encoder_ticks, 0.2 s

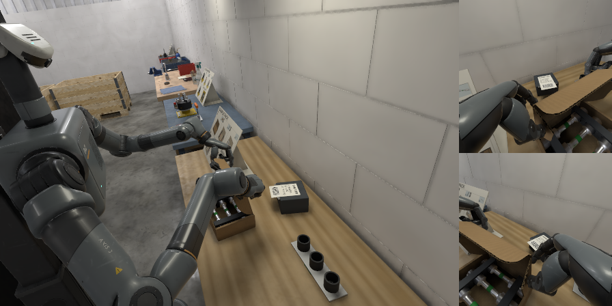R joints 20 53 -38 121 43 -52 57, 542 -97 994, -7 47 -88, 99 15 0, 11, tips 15 28 123, 25 67 125, 6 44 75, -13 40 66. L joints 16 44 -26 116 52 -59 37, 553 118 991, -11 -46 -88, -97 24 0, 16, tips 16 -23 123, 25 -68 125, 6 -44 75, -13 -40 66. Torso joints 748. Base. Camera 274 -745 1548, 30 83 -48, 91 -40 -13
2274,2656,1621,3428,2541,1459,2697,11,15,28,123,25,67,125,6,44,75,-13,40,66,2226,2550,1756,3373,2635,1375,2470,16,16,-23,123,25,-68,125,6,-44,75,-13,-40,66,748,0,0,2048

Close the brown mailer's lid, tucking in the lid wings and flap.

2278,2638,1609,3431,2517,1449,2713,17,18,21,124,25,67,125,6,44,75,-13,40,66,2219,2553,1758,3379,2634,1377,2471,11,18,-29,123,25,-67,125,6,-44,75,-13,-40,67,748,0,0,2048
